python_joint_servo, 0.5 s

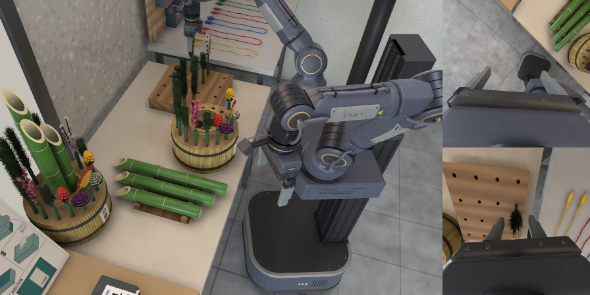R joints 10 40 -38 72 10 60 -33, 488 -513 195, 4 -1 -100, -17 -99 0, 53. L joints -23 -15 -31 95 -28 93 5, 296 403 433, 3 1 -100, 26 -97 0, 110. Torso joints 525. Base. Camera 465 936 1142, -6 -67 -74, -100 5 3
right.servo_j([0.181, 0.699, -0.666, 1.253, 0.181, 1.046, -0.574])
right.gripper.move(0.053)
left.servo_j([-0.408, -0.258, -0.545, 1.656, -0.485, 1.616, 0.081])
left.gripper.move(0.110)
torso.move(0.525)
base.move(0.000, 0.000, 0.000)

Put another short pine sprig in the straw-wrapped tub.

right.servo_j([0.182, 0.700, -0.666, 1.249, 0.181, 1.050, -0.574])
right.gripper.move(0.027)
